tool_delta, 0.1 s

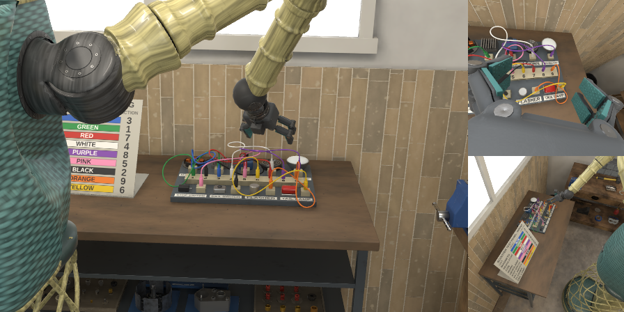R 116 559 1692, 30 67 67, 91 0 -41, 112. Base. Camera 775, 1 35 94, 100 -2 0

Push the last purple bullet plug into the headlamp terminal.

R480476476492479509500 B500500500
